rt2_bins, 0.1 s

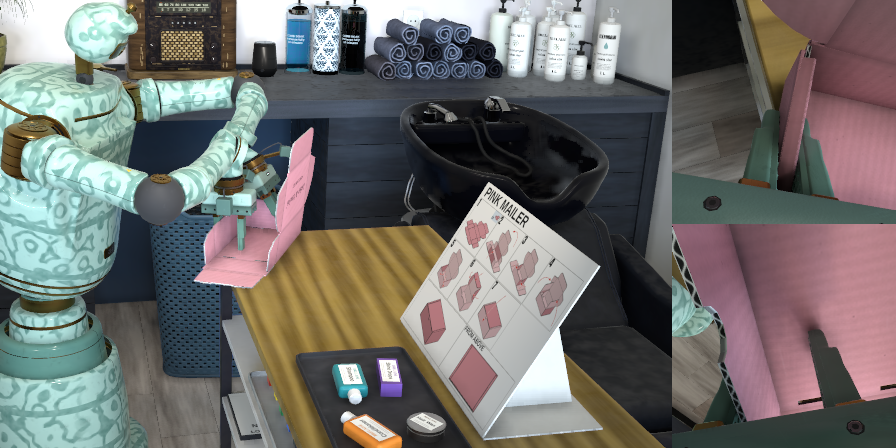R 457 -46 14, 4 0 -100, 100 -1 4, 38. L 539 103 32, 53 -2 -84, -4 -100 0, 9. Base. Camera 995 -1985 741, -15 94 -32, 98 17 4

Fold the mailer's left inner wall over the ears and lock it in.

0 128 128 128 128 128 128 170 127 128 126 128 128 128 236 128 128 128
